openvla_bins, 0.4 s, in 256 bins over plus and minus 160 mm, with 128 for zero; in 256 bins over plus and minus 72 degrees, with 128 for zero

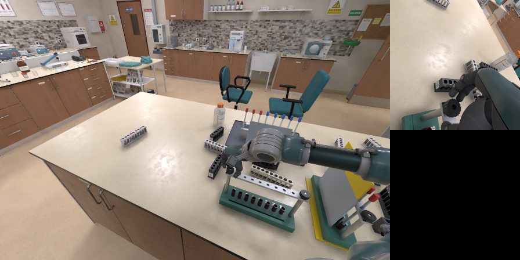R 136 151 597, 2 82 58, -46 -51 73, 41, tips 15 19 124, 24 74 125, 6 75 125, -10 40 62, -22 40 57. Base. Head -29 35. Camera 658, 0 -81 -58

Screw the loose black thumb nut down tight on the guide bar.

128 127 129 128 83 96 108 128 128 128 128 128 128 129 128 128 128 128 130 128 128 129 128 128 128 128 128
